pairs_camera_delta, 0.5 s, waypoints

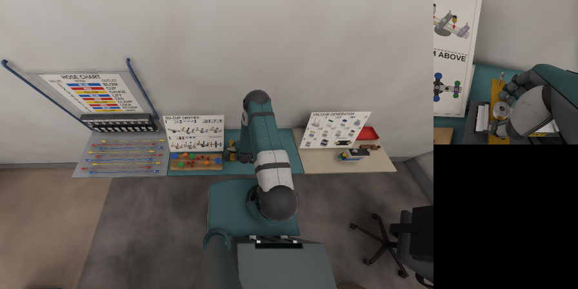R 114 33 1051, -36 29 89, 40 -81 43, 38, tips 15 20 124, 24 73 125, 6 73 125. Head 0 62. Camera 1037, 0 -47 -88

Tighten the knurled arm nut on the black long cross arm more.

position x=+4 y=-12 z=-22 rotation rx=+0.0 ry=+0.8 rz=-2.7 grip=-1 index index_x=+0 index_y=+0 index_z=+0 middle middle_x=+0 middle_y=+0 middle_z=+0
